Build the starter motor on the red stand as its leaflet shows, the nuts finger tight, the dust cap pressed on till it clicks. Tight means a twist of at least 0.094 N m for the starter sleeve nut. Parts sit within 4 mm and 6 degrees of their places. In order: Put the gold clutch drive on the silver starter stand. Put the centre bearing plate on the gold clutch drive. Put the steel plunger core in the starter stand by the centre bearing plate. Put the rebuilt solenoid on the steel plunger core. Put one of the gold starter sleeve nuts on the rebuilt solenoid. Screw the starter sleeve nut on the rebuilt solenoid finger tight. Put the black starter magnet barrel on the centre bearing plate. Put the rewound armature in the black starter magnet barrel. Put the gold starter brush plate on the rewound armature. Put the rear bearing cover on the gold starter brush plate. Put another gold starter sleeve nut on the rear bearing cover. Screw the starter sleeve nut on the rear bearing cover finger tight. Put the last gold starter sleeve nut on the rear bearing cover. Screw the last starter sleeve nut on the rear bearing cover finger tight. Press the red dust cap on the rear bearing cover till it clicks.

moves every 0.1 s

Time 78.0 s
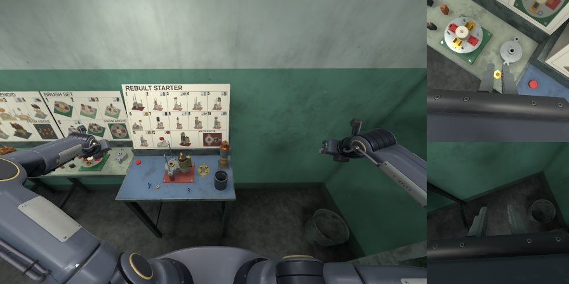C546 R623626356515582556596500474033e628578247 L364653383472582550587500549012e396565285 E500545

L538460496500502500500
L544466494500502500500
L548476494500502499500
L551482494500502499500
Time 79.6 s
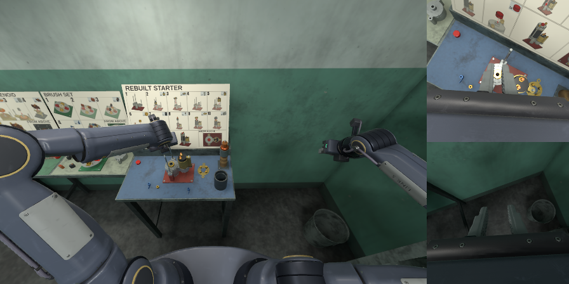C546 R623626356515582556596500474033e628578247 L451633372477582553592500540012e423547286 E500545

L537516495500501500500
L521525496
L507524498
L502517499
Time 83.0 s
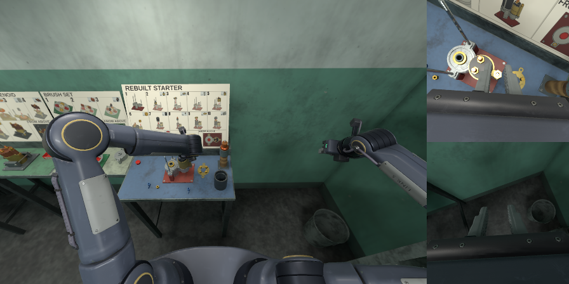C546 R623626356515582556596500474033e628578247 L473650376478582553592500539021e435556306 E500545

L499498499491500496500
L499499499486500494500
L500500498484500493500
L500501497484500493500
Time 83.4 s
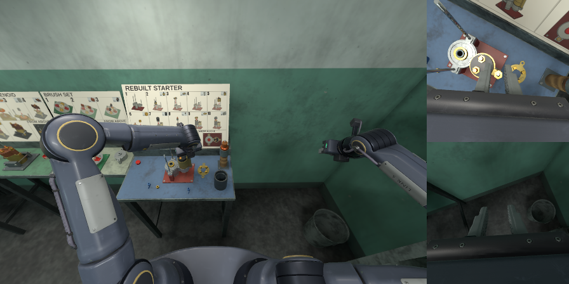C546 R623626356515582556596500474033e628578247 L472650375484591538592500539021e431558307 E500545

L500501497484500493500
L500501496485500493500
L501501496485500493500
L501500495485500493500
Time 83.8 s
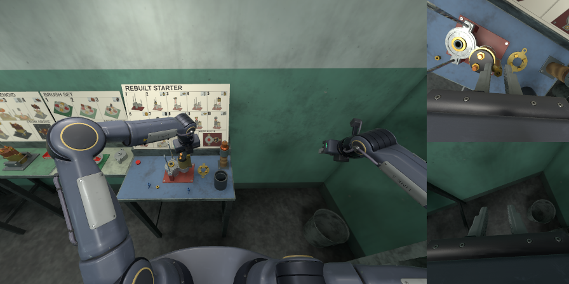C546 R623626356515582556596500474033e628578247 L473650374493598517592500539021e428563311 E500545

L501501495484500493500
L501501496488490494500
L500500498494471496500
L499499499499457499500
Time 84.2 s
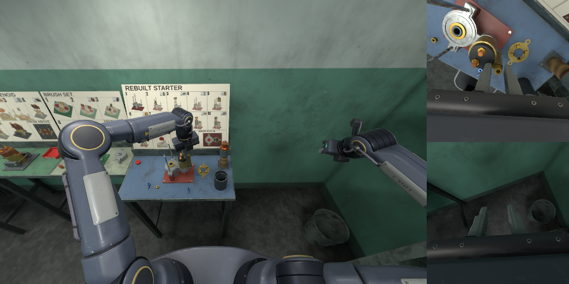C546 R623626356515582556596500474033e628578246 L474651373500600500588500548021e427568314 E500545

L499499499500452500500
L499500499500451500500
L499500499500451500500
L499499499500462500500
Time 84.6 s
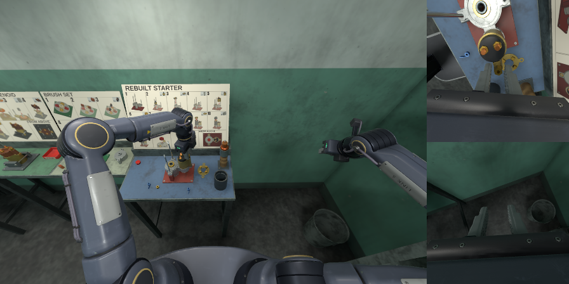C546 R623626356515582556596500474033e628578247 L474651373501600500530500595021e431564313 E500545

L499499499500480500500
hold
hold
L499499499500501500479
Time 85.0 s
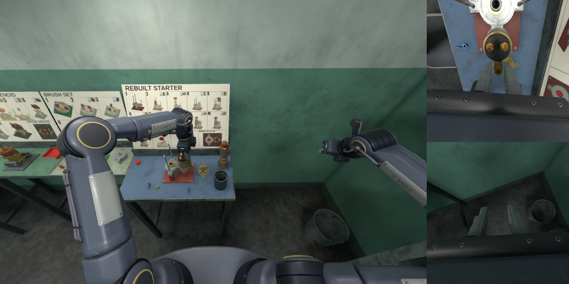C546 R623626356515582556596500474033e628578247 L473651373501600500512500599021e432563313 E500545

hold
hold
hold
hold
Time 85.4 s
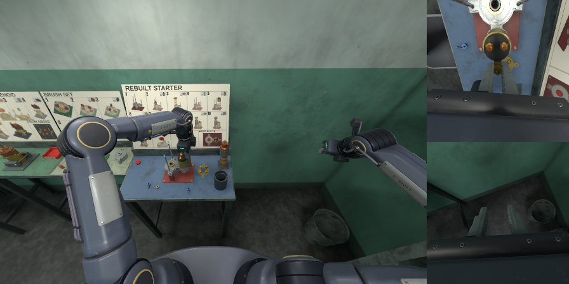C546 R623626356515582556596500474033e628578247 L473651373500600500513500599013e432563313 E500545

hold
L499500498500511500500
L499500498500532500500
L499500498500549500500
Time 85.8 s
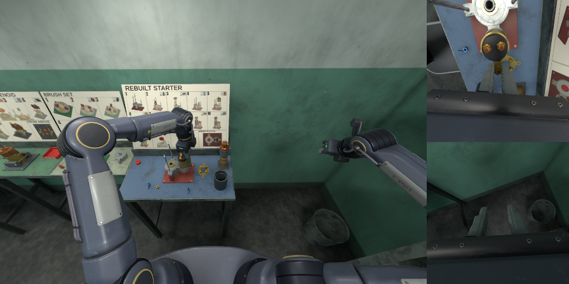C546 R623626356515582556596500474033e628578246 L473651373500600500531500595012e431564313 E500545

L499500498500557500500
L499500498500556500500
L499500498500557500500
L499500498500556500500
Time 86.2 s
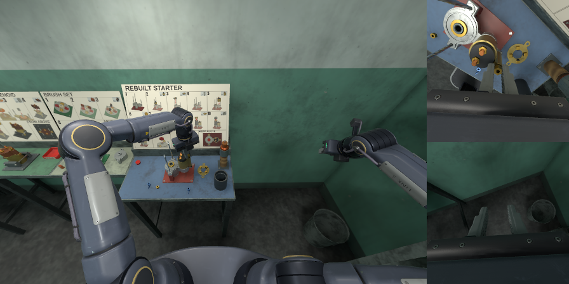C546 R623626356515582556596500474033e628578246 L473651373500600500585500553012e427568314 E500545

L499500498500557500500
L499500498500557500500
L499500498500555500500
L499500498500556499500
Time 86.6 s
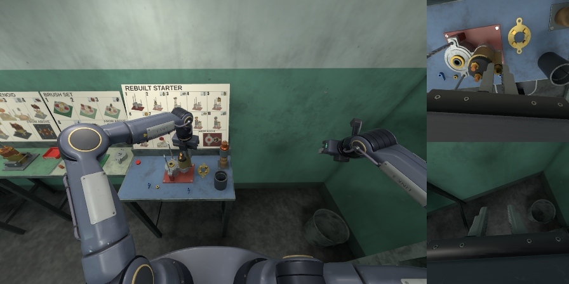C546 R623626356515582556596500474033e628578246 L474651373500600500595500468012e423572316 E500545

L499500498500557500500
L499500498500555500500e491515506
L499500498499556500500
L499500498499556500500
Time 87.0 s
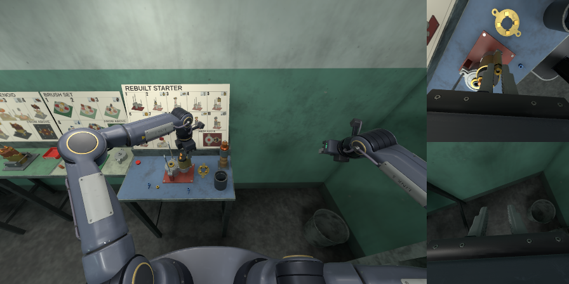C546 R623627356515582556596500474033e628578246 L473651373500600501553501415012e420577317 E500545

L499500498499557500500
L499500498500556500500
L499500498500555500500
L499500498499556500500
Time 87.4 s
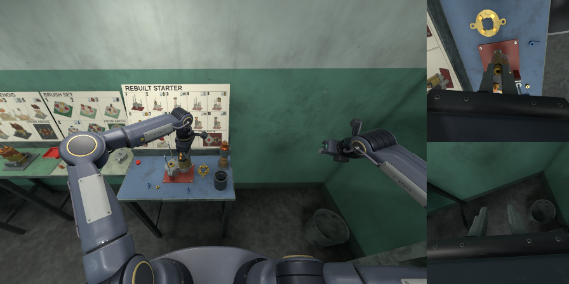C546 R623627356515582556596500474033e628578246 L474651373500600501466501406012e417581319 E500545

L499500498499556500500
L499500498499557500500
L499500498500557500500
L499500498500555500500
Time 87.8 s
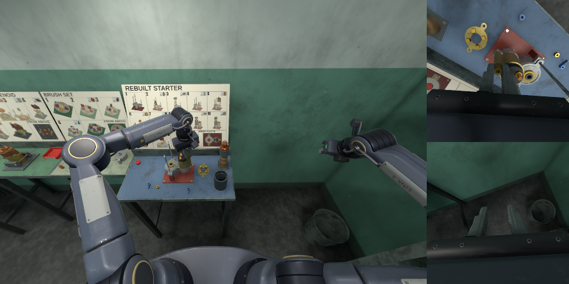C546 R623627356515582556596500474033e628578246 L474651373500600500409500459012e416585320 E500545

L499500498500555500500
L499500498499543500510
L499500498499523500509
hold
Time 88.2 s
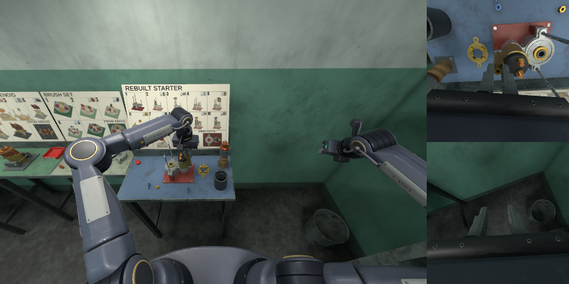C546 R623627356515582556596500474033e628578246 L474651373500600500401500516012e415588321 E500545

hold
hold
hold
L499499500500488500500
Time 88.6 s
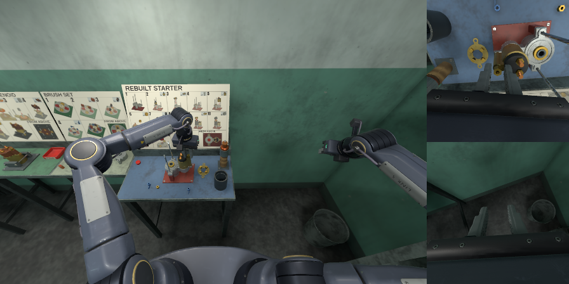C546 R623627356515582556596500474033e628578247 L473651373500600500401500515021e415588321 E500545

L499499499500466500500e502498500
L499499499500450500500
L500499499500445500500
L500499499501444500500
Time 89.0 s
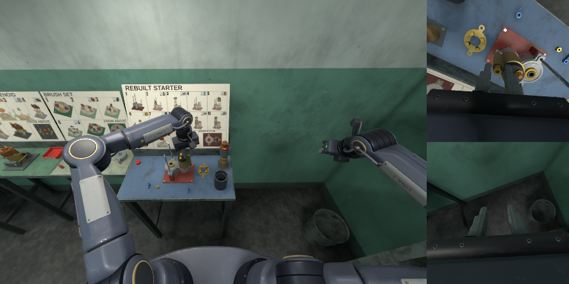C546 R623626356515582556596500474033e628578247 L474651373500600500414500449021e416586320 E500545

L500499499500442500500
L499499499500444500500
L499499499500444500500
L499499499500443500500
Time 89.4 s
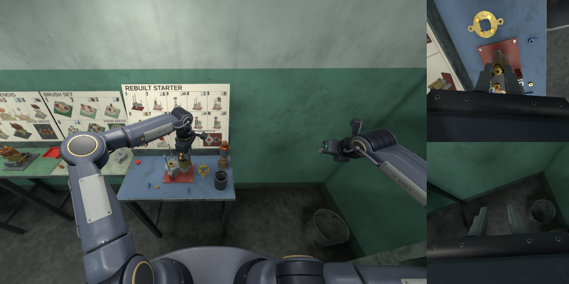C546 R623626356515582556596500474033e628578247 L473651373500600500477500403021e418581319 E500545

L499500499500443500500
L499499499500444500500
L499499499500444500500
L499499499500443500500e505492498
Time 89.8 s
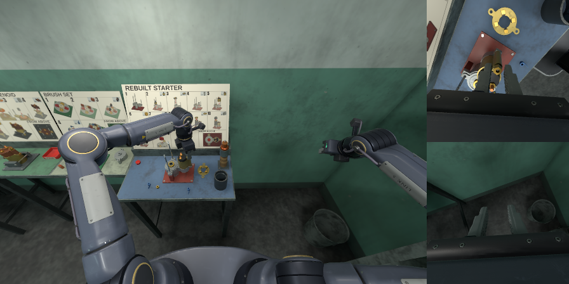C546 R623626356515582556596500474033e628578247 L473651373500600500554500416021e420577317 E500545

L500499499501443500500
L499500499500443500500
L499499499500443500500
L499499499500444500500
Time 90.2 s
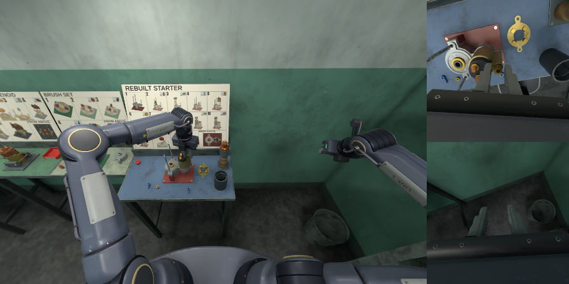C546 R623627356515582556596500474033e628578247 L473651373500600500598500482021e423573316 E500545

L500499499500443500500
L499500499500444500500
L499499499500444500500
L499499499500444500500
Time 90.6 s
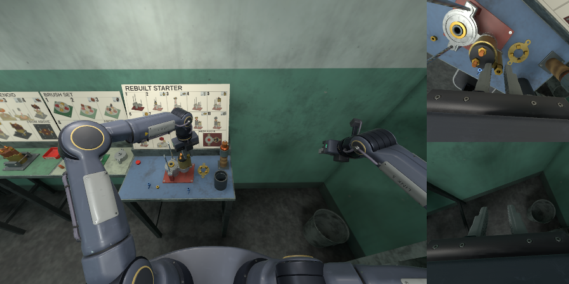C546 R623627356515582556596500474033e628578247 L473651373501600500582500558021e427568315 E500545

L500499499500444500500
L499499499500443500500
L499499499500443500500
L499499499500443500500
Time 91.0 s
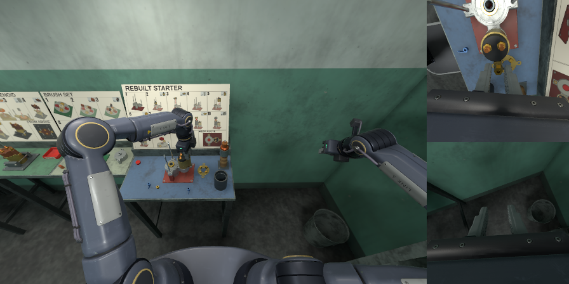C546 R623627356515582556596500474033e628578247 L473651373500600500515500599021e431564313 E500545

L499499499500444500500
L499499499500455500500
L499500499500478500500
hold
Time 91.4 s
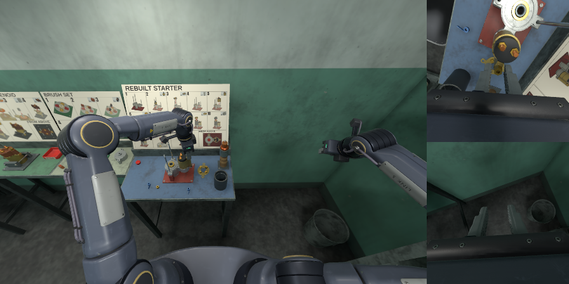C546 R623627356515582556596500474033e628578247 L473651373500600500465500594021e434562312 E500545

hold
L499499499500500500479
hold
hold
hold
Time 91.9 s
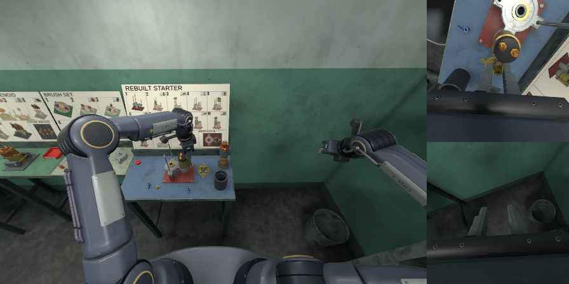C546 R623627356515582556596500474033e628578247 L473651373500600500465500593013e434562312 E500545

hold
hold
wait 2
L499500499500523500500
L499500499500545500500
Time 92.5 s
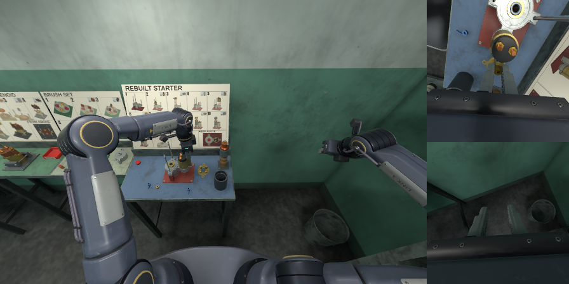C546 R623627356515582556596500474033e628578247 L473651373500600500484500599012e434562312 E500545

L499500498500557500500
L499500498500556500500
L499500498500556500500
L499500498500556500500
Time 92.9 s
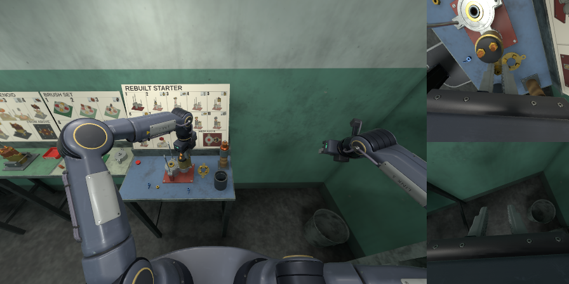C546 R623627356515582556596500474033e628578246 L473651373500600500560500580012e429566313 E500545

L499500498500558500500
L499500498500557500500
L499500498500556500500
L499500498500556500500
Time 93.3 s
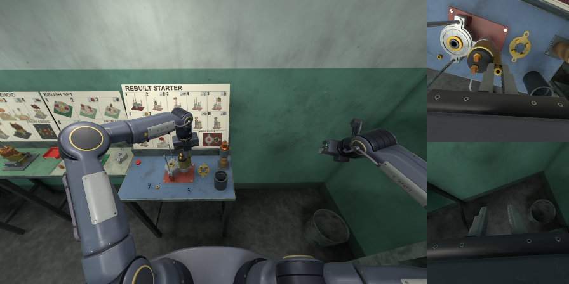C546 R623627356515582556596500474033e628578246 L473651373500600500597500523012e425570315 E500545

L499500498500557500500
L499500498500557500500
L499500498500556500500
L499500498499558500500
